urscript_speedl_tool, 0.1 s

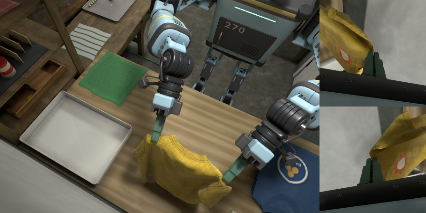R 14 563 198, -24 57 -78, 27 82 51, 2. L 205 563 92, -59 57 -58, -28 -81 -52, 2. Base. Camera 991, 4 89 46, 100 -4 0

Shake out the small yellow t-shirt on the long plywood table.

speedl(in_tool([0.009, 0.141, 0.058, -0.04, -0.01, 0.01]), a=5) # right
rq_move(248) # right
speedl(in_tool([0.017, -0.133, 0.056, 0.03, 0.00, 0.01]), a=5) # left
rq_move(255) # left
set_base([0.000, 0.000, 0.00])
